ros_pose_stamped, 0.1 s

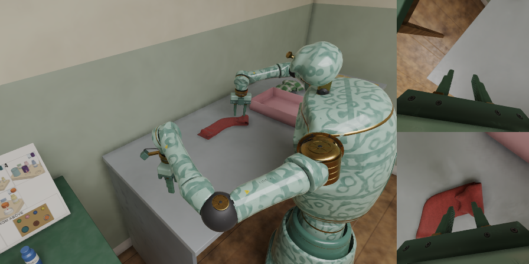R 485 -394 55, 2 0 -100, -96 -28 -2, 40. L 537 305 139, -1 0 -100, 7 -100 0, 42. Base. Camera 181 856 789, 34 -76 -56, -92 -38 -5
right_pose: {position: {x: 0.4852, y: -0.3943, z: 0.0549}, orientation: {x: -0.799, y: 0.602, z: -0.009, w: 0.008}}
right_gripper: {position: 0.0397}
left_pose: {position: {x: 0.5367, y: 0.3053, z: 0.1391}, orientation: {x: 0.999, y: 0.035, z: -0.003, w: 0.002}}
left_gripper: {position: 0.0424}
base: {forward: 0.0000, left: 0.0000, turn_left: 0.000}

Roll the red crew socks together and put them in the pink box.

right_pose: {position: {x: 0.4637, y: -0.3998, z: 0.0571}, orientation: {x: -0.798, y: 0.601, z: -0.032, w: 0.035}}
left_pose: {position: {x: 0.5362, y: 0.3050, z: 0.1396}, orientation: {x: 0.999, y: 0.036, z: -0.003, w: 0.001}}
base: {forward: 0.0000, left: 0.0001, turn_left: 0.000}
